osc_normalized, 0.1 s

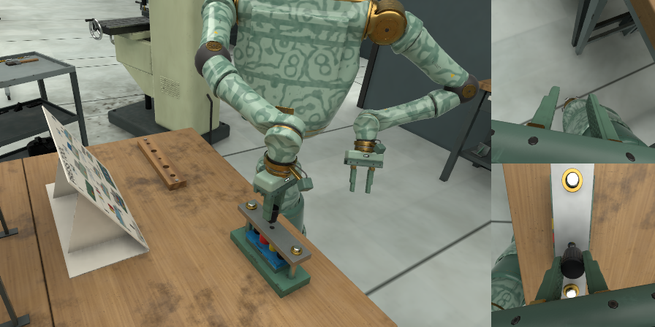R 494 37 156, 1 -1 -100, 87 -49 1, 27. L 171 279 65, 46 9 -88, 17 -99 -1, 39. Base. Camera 1174 89 699, -84 -16 -52, -23 97 8

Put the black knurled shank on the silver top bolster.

[0.005, 0.004, -0.019, 0.000, 0.000, 0.000, 0.58, 0.001, 0.002, -0.001, 0.000, 0.000, 0.000, 0.30, 0.000, 0.000, 0.000]
